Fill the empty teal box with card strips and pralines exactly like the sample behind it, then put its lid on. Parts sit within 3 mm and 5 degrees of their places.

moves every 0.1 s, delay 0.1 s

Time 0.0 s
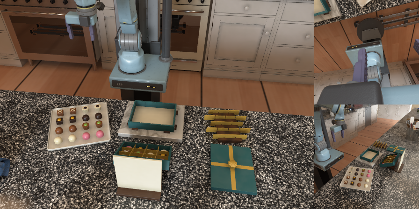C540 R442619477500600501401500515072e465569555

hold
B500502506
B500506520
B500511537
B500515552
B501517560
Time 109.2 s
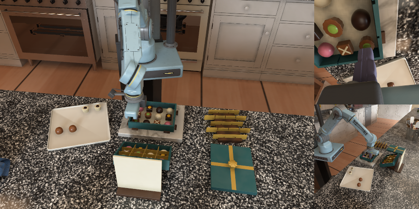C540 R483680435500600501486501401000e478582501

hold
hold
R500493500
R503487500
R521489502
R540495505500499500500
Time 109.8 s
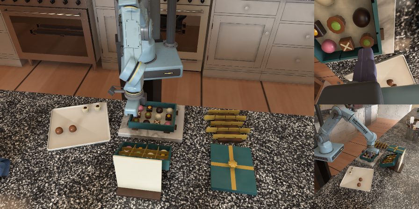C540 R483677436500600501486501401000e478580503

R551499506500498500500e529498503
R551499506500498500513
R552500506500498500500
R550500506
R551500507500499500500
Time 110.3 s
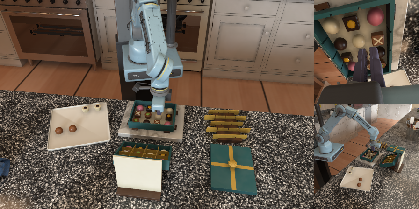C540 R509675438500600501489501401011e492579504

R551500507500498500500
R551500506500498500500
R551500506500498500500
R552500506500498500500
R551500506500498500500
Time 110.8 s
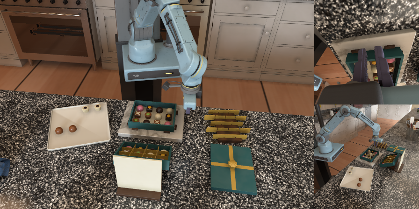C540 R536675441499600501492501400013e506582504

R550501506
R550501506500498500500
R549502506
R543504506500499499500
R531506504
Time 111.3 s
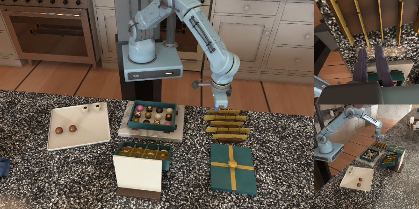C540 R566676445499600501496501400013e524591504

R518506502500499500500
R508503501
R502501500
hold
hold
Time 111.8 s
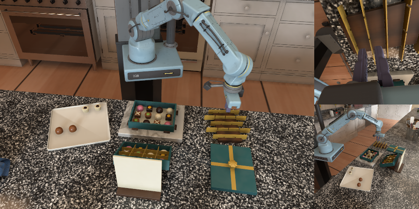C540 R573678446499600501497501400013e528594504

R500511499
R499521498
R499524498
R500518499
R500511499
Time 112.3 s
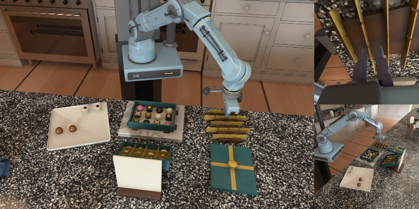C540 R573685445499600501497501400013e528597502

R500506498
hold
hold
R500500500500500500487
R500500500
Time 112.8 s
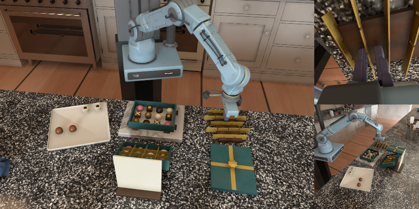C540 R573688444499600501497501400013e529599501

hold
hold
hold
hold
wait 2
R500498500
